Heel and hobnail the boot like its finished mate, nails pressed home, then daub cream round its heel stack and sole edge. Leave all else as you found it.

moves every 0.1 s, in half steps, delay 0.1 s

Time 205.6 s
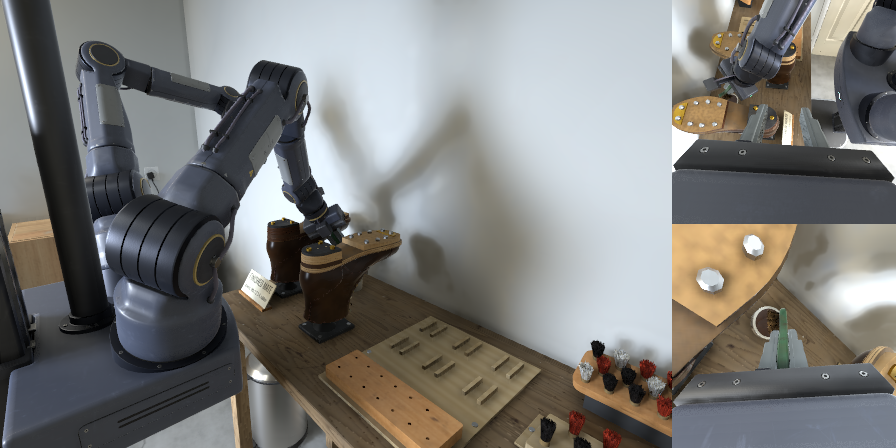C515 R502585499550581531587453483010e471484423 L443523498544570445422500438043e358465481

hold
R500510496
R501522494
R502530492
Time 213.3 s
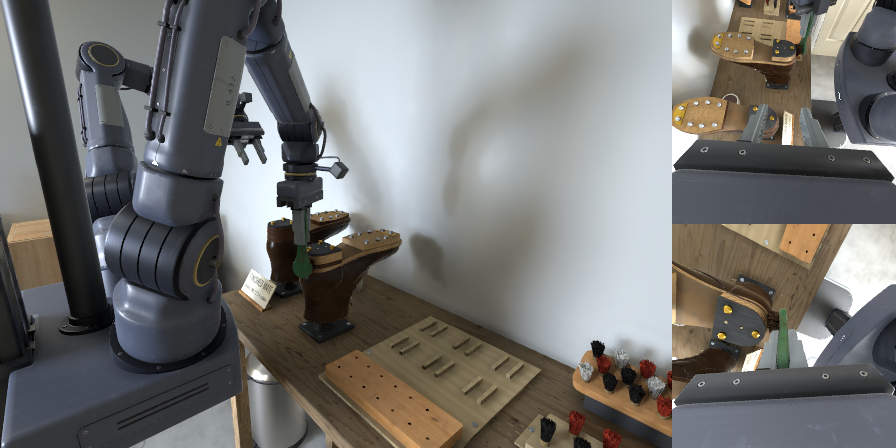C515 R480558429499600499464499407010e467455366 L443523498544570445422500438043e358466481

R520498498502464497500
R521498501504464498500
R521498501504464498500
R520498502504464498500
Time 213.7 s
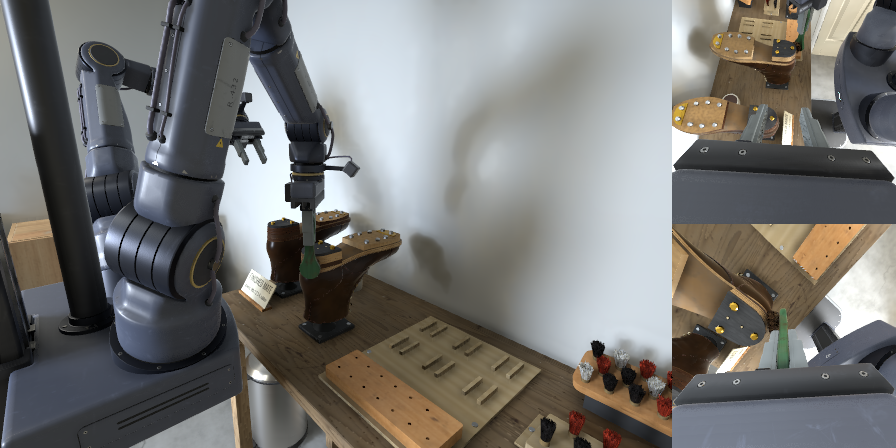C515 R484558428499600499491499400010e469456365 L443523498544570445422500438043e358466481

R519498504504464498500
R520496505503464499500
R520498505503464499500
R518498509503464499500
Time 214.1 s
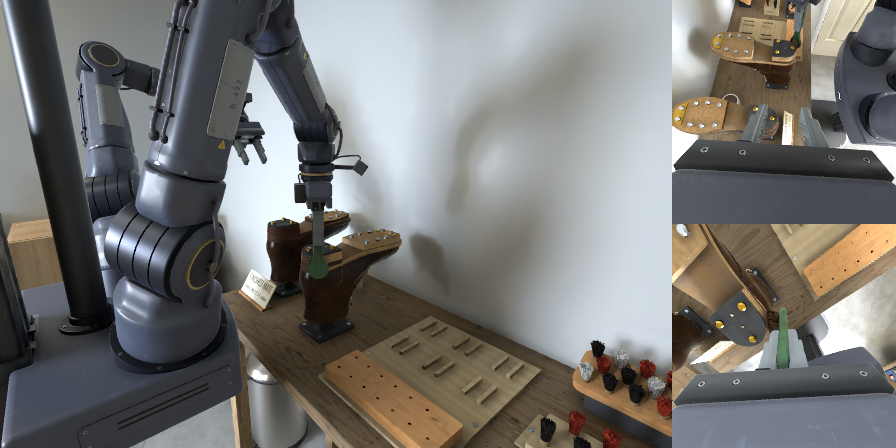C515 R489558428500600499521499402010e471457366 L443523498544571445422500438043e358466481

R518498509503464499500
R519498511504464500500
R521498515504466500500
R524498522503468499500
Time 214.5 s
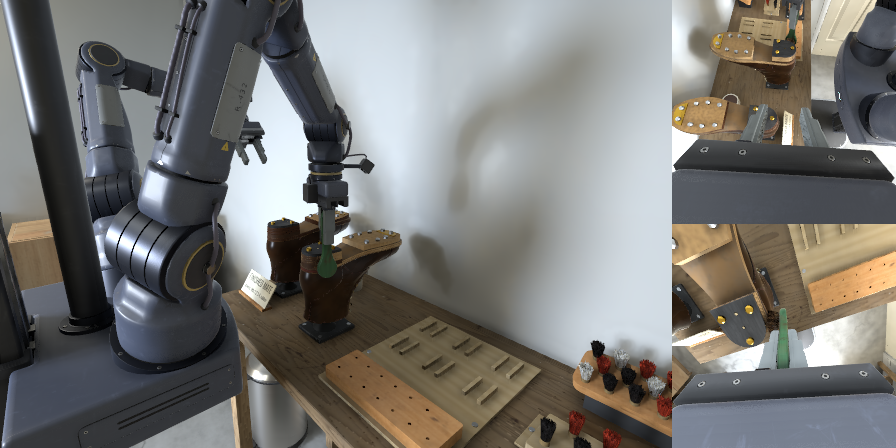C515 R493558429500600499543499410010e473457367 L443523498544571445422500438043e358465481

R528498526503474499500
R530498527504482500500
R528498526504490500500
R530498527504492500500
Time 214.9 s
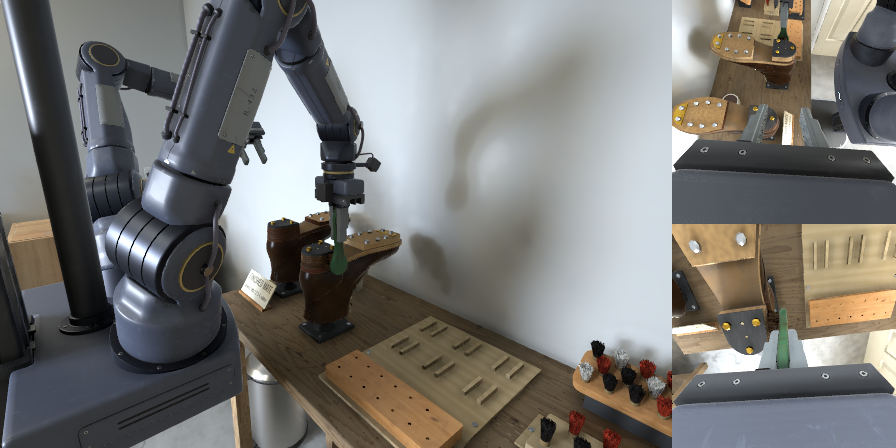C515 R499558434500600498560499420010e476459371 L443523498544571445422500438043e358465481

R529498529503492499500
R527498528503500499500
R524500526504510500500
R523500523503516502500
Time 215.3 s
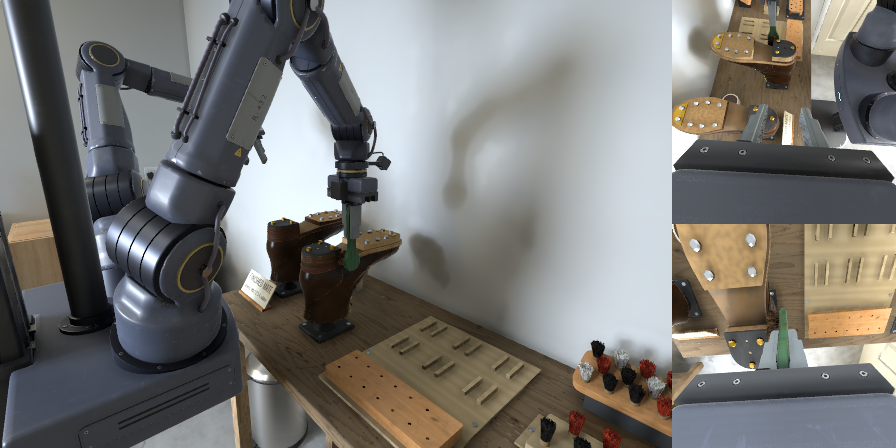C515 R507558440501600499562499421010e480462377 L443523498544571445422500438043e358465481

R523498523503520502500
R527498521503522499500
R529494522503520499500
R530494520503518499500
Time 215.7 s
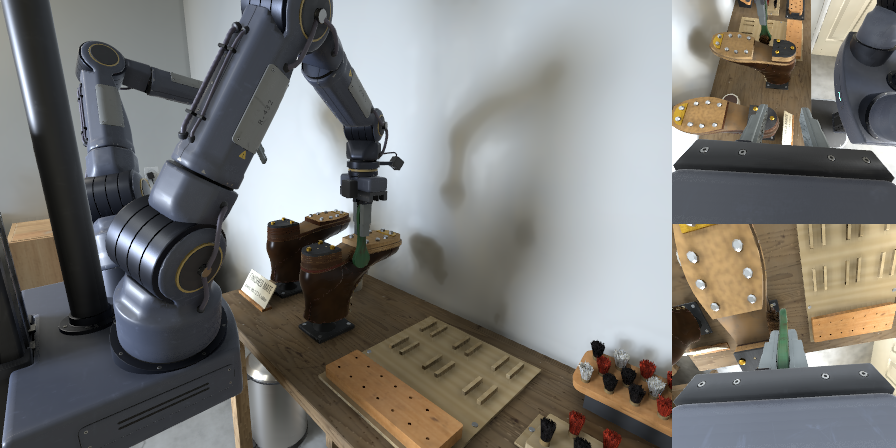C515 R512558444500600499551499414010e482464381 L443523498544571445422500438043e358465481

R528494519505514499500
R518496513
R505496508503502499500
hold
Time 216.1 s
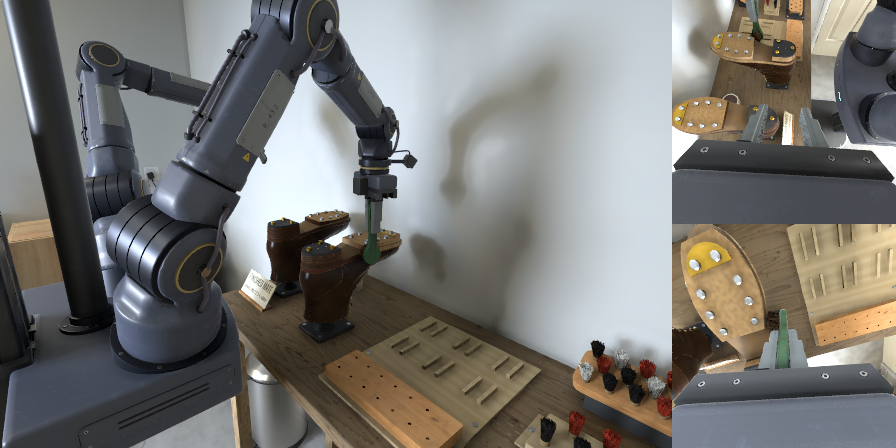C515 R518557447500600500542500409011e484466384 L443523498544571445422500438043e358465481

hold
R511498509503502499500
R526498515503504502500
R534498518502498501500
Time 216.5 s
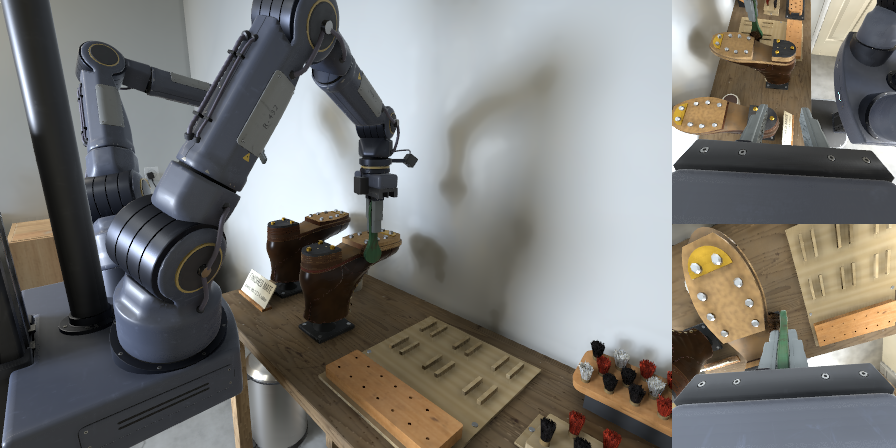C515 R519557447501600499541499409011e484466385 L443523498544571445422500438043e358465481

R536498522503488499500
R536496522507480497500
R535496523509474493500
R533496527510470492500
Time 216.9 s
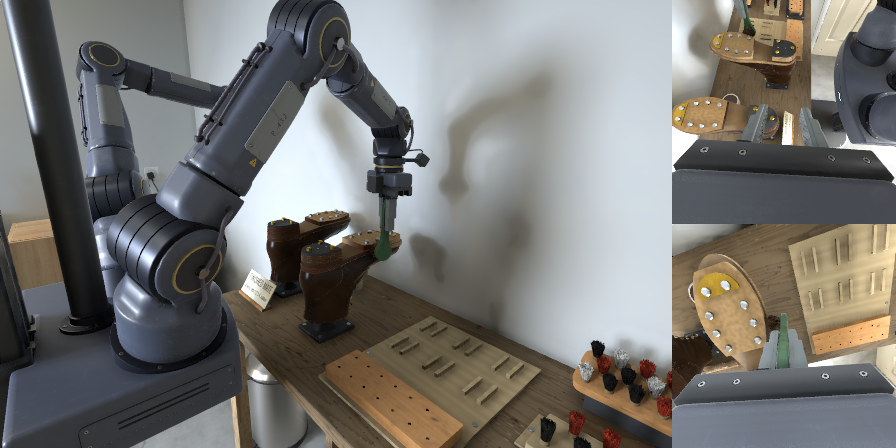C515 R527557451500600499548499412010e488470389 L443523498544571445422500438043e358465481

R530498527507466492500
R526498530507466492500
R525496532507468492500
R524498533508466491500
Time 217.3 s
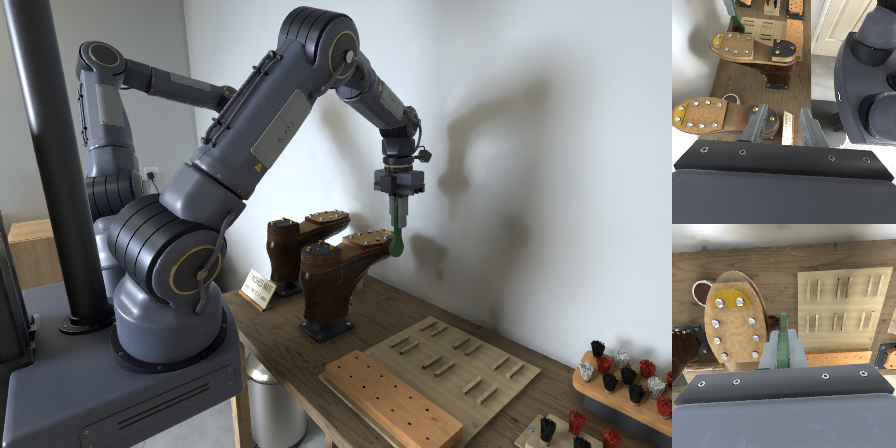C515 R536556457507600504569498428010e492474392 L443523498544571445422500438043e358465481

R521500536507466492500
R518500536505466491500
R515500537504464493500
R508502533503464495500
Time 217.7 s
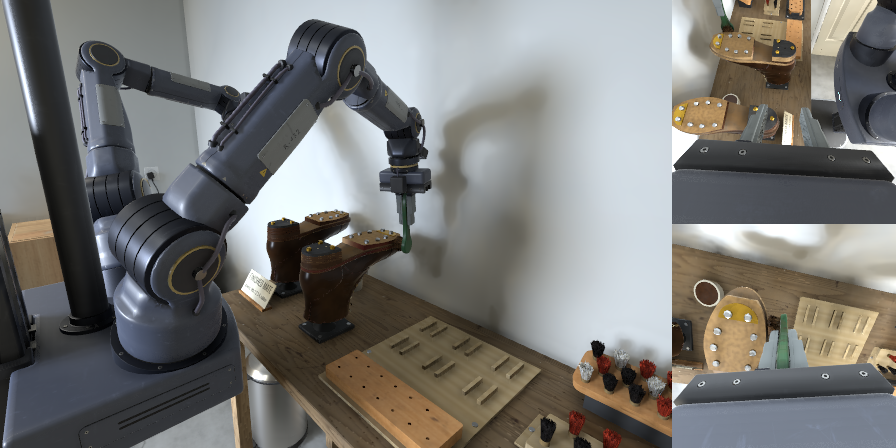C515 R541556463512599508583494445011e494477394 L443523498544571445422500438043e358465481

R508502530503464495500
R503500530501464494500
R501498529501464494500
R498498527500464496500
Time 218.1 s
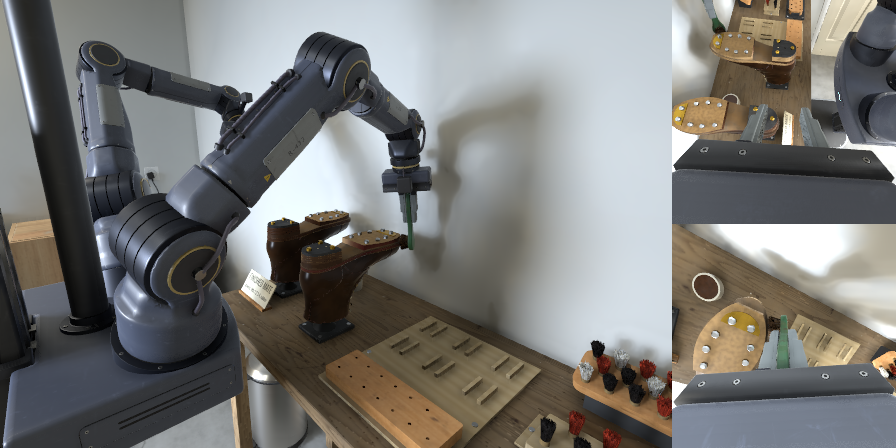C515 R544557469515598510594489468010e496480397 L443523498544571445422500438043e358465481

R497498524498464496500
R495500525498464496500
R492500525497464498500
R491500523496464500500
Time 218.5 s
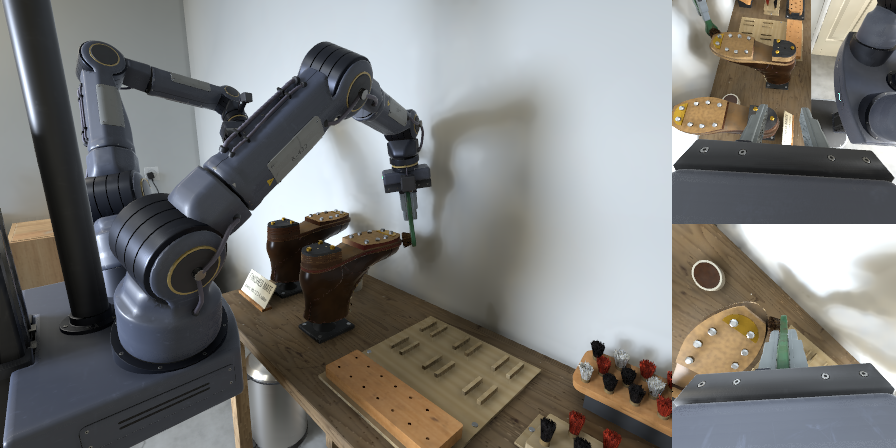C515 R545557475518598512598483498010e497484401 L443523498544571445422500438043e358465481

R489500522496464500500
R489500519497464498500
R487498518495464497500
R484498519494464499500
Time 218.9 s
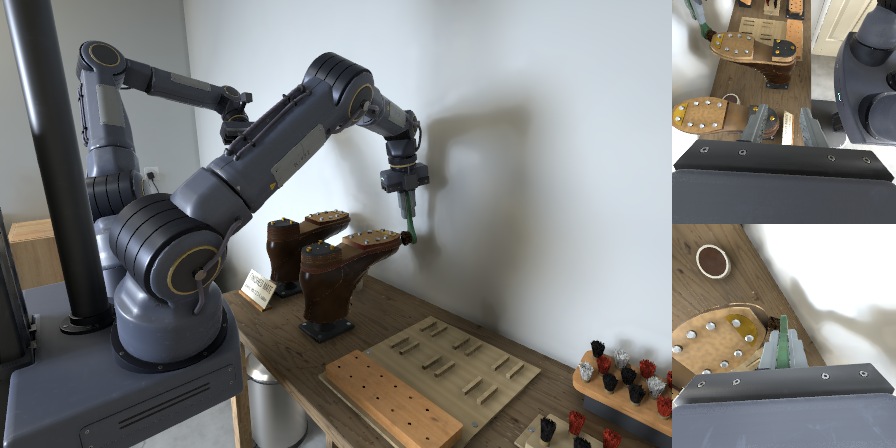C515 R544557479518598513595480525010e497486404 L443523498544571445422500438043e358465481

R483500520496464500500
R481500516496464500500
R480500514493464500500
R480500514493464500500
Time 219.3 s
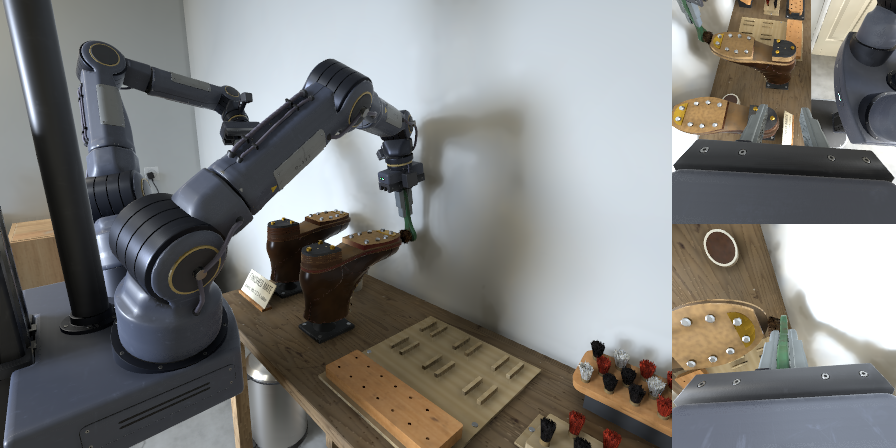C515 R543556483518597513586478546010e497488405 L443523498544571445422500438043e358465481

R478502513495464501500
R480500509493464500500
R480500507491466499500
R477502507493466500500
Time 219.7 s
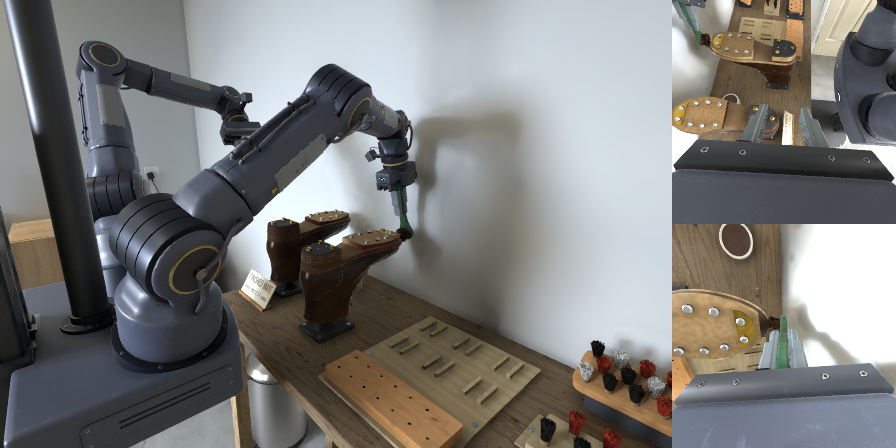C515 R540556487518597513567478571010e497490408 L443523498544571445422500438043e358465481

R475502506493464500500
R476502504491464499500
R476502504491464499500
R475502503491464499500
